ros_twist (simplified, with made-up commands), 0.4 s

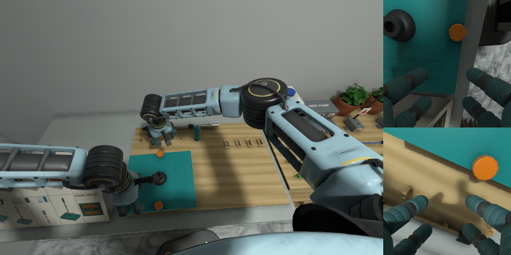R 531 -5 121, 19 -4 -98, -23 97 -9, 39, tips 19 -28 131, 19 28 131, -19 26 131, -19 -26 131. L 300 114 167, 0 0 -100, -100 8 0, 40, tips 19 28 131, 19 -28 131, -19 -26 131, -19 26 130. Base. Camera 127 -19 686, 59 -16 -79, -26 -97 0

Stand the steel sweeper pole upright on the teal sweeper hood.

right_twist: {linear: {x: 0.139, y: -0.094, z: -0.076}, angular: {x: -0.81, y: -0.48, z: 1.66}}
right_gripper: {position: 0.039}
right_thumb: {thumb_x: 0.000, thumb_y: 0.000, thumb_z: 0.000}
right_index: {index_x: 0.000, index_y: 0.000, index_z: 0.000}
right_middle: {middle_x: 0.000, middle_y: 0.000, middle_z: 0.000}
right_ring: {ring_x: 0.000, ring_y: 0.000, ring_z: 0.000}
left_twist: {linear: {x: 0.083, y: 0.141, z: 0.203}, angular: {x: -0.02, y: -0.01, z: 0.00}}
left_gripper: {position: 0.040}
left_thumb: {thumb_x: 0.000, thumb_y: 0.000, thumb_z: 0.000}
left_index: {index_x: 0.000, index_y: 0.000, index_z: 0.000}
left_middle: {middle_x: 0.000, middle_y: 0.000, middle_z: 0.000}
left_ring: {ring_x: 0.000, ring_y: 0.003, ring_z: 0.002}
cmd_vel: {linear: {x: 0.000, y: 0.000}, angular: {z: 0.000}}
